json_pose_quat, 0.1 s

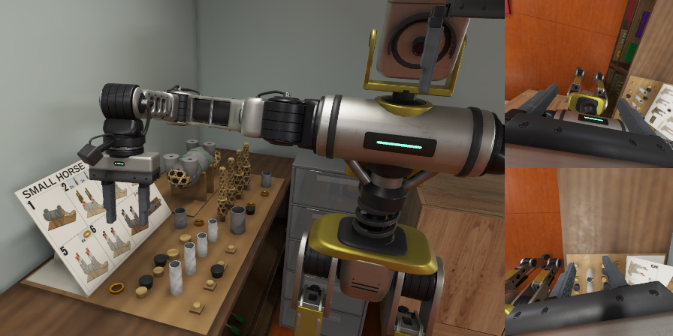R 288 -452 302, 17 3 -99, 23 -97 1, 50. L 275 56 582, 0 0 -100, 0 -100 0, 110. Base. Camera 747 -75 648, -88 -27 -40, -30 95 3
{"right": {"position": [0.288, -0.452, 0.302], "rotation": [0.007, -0.989, -0.117, -0.086], "gripper": 0.050}, "left": {"position": [0.275, 0.056, 0.582], "rotation": [0.001, 1.000, 0.000, -0.001], "gripper": 0.110}, "base": [0.000, 0.000, 0.000]}

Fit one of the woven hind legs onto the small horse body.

{"right": {"rotation": [0.007, -0.989, -0.117, -0.087]}, "left": {"position": [0.273, 0.056, 0.582], "rotation": [0.001, 1.000, 0.000, 0.000]}, "base": [-0.002, 0.000, -0.024]}
